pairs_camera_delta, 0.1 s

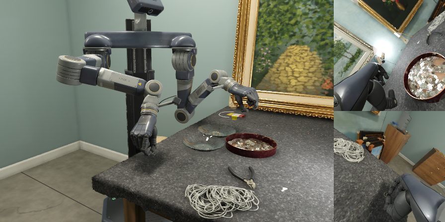R -56 152 841, 13 98 18, -39 22 -89, 0, tips 18 36 106, 19 55 108, 7 45 62, -10 43 56, -22 42 51. L 369 2 1059, 44 90 -4, -36 21 91, 18, tips 17 -24 107, 17 -70 108, 6 -44 74, -10 -40 66, -22 -39 59. Camera 392, 0 -97 -24

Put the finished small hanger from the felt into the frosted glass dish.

R: position x=+26 y=-25 z=+12 rotation rx=-4.5 ry=-1.6 rz=-4.0 thumb thumb_x=+1 thumb_y=+5 thumb_z=-3 index index_x=+1 index_y=-4 index_z=-2 middle middle_x=+0 middle_y=+0 middle_z=+0 ring ring_x=+0 ring_y=+0 ring_z=+0 little little_x=+0 little_y=+0 little_z=+0 | L: position x=+0 y=+0 z=+0 grip=+1 thumb thumb_x=+0 thumb_y=+0 thumb_z=+0 index index_x=+0 index_y=+0 index_z=+0 middle middle_x=+0 middle_y=+0 middle_z=-1 ring ring_x=+0 ring_y=+0 ring_z=+0 little little_x=+0 little_y=+0 little_z=+0
